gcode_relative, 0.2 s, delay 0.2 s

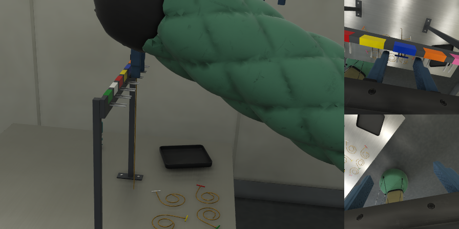R 821 -340 504, 0 0 -100, 0 -100 0, 110. L 892 115 367, 0 0 -100, 58 -81 0, 45. Camera 190 798 647, 61 -70 -37, -74 -67 5

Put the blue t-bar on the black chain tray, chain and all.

T1 G91 G1 X0.0 Y-0.1 Z0.0
T2 G91 G1 X-0.6 Y0.1 Z-1.1 A0.0 B0.0 C0.0 S38.9
